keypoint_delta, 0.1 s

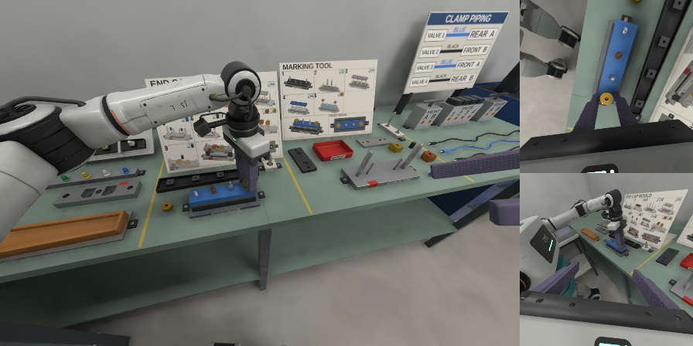R 273 171 152, -86 47 21, 41 38 83, 128. L -34 359 332, 0 100 0, -58 0 82, 37. Base. Head 2 44. Camera 427, 0 70 72, 100 0 0

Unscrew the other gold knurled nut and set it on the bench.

R500500500 L500500500512500483488500516
